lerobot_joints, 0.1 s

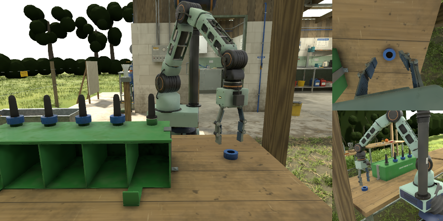R joints -42 24 -5 106 2 50 10, 399 285 77, 0 -1 -100, -44 90 -1, 78. Torso joints 249. Base. Camera 1193 180 350, -96 -16 -21, -16 99 -1
{"j1.pos": -41.6, "j2.pos": 24.3, "j3.pos": -4.6, "j4.pos": 106.1, "j5.pos": 2.1, "j6.pos": 50.1, "j7.pos": 10.3, "grip.pos": 57, "t1.pos": 248.6, "forward.pos": 0.0, "left.pos": 0.0, "turn_left.pos": 0.0}

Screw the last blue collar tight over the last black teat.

{"j1.pos": -40.8, "j2.pos": 25.3, "j3.pos": -3.4, "j4.pos": 105.2, "j5.pos": 2.0, "j6.pos": 49.7, "j7.pos": 6.6, "grip.pos": 57, "t1.pos": 248.6, "forward.pos": -0.2, "left.pos": -0.1, "turn_left.pos": 0.0}
